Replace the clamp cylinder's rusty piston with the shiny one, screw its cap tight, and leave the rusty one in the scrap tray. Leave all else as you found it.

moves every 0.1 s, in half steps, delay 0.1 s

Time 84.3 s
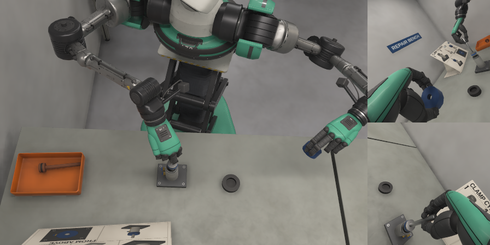C563 R488742349500600500549500413003t515535625i524553625m507553625r490543556l478542551e411706424 L591738353454582465565557550040t514482624i523426625m506427625r490457556l478458551e624754452

R496506499
R497506500t502511496i498494498
R499504501
R500502500
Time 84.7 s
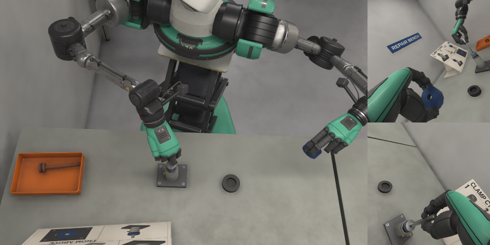C563 R488743349500600500549500413003t515536625i524553625m507554625r490543556l478542551e411707424 L591738353454582465565557550040t514482624i523426625m506427625r490457556l478458551e624754452

hold
hold
hold
R503498503
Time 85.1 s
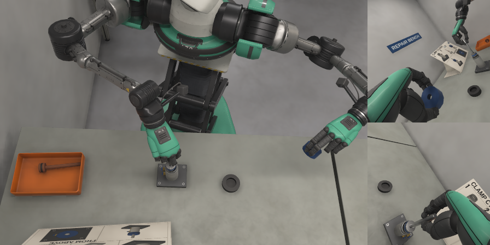C563 R488744349500600500549500413003t516536624i524553626m507553625r490543556l478542551e411707424 L591738353454582465565557550040t514482624i523426625m506427625r490457556l478458551e624754452

R504500501
R504504501
R501506501
R500508500
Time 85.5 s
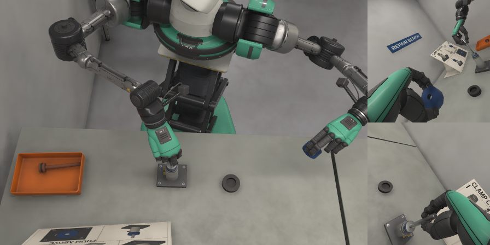C563 R488744349500600500549500413003t516536624i524553626m507553625r490543556l478542551e411707424 L591738353454582465565557550040t514482624i523426625m506427625r490457556l478458551e624754452

R500508500
hold
hold
hold
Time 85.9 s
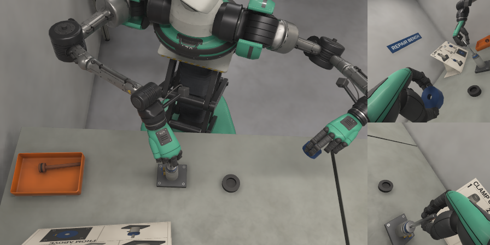C563 R488746349500600500549500413003t516536624i524553626m507553625r490543556l478542551e411708424 L591738353454582465565557550040t514482624i523426625m506427625r490457556l478458551e624754452

R500510503
R500524503e493506504
R500536503e496508501
R500538503
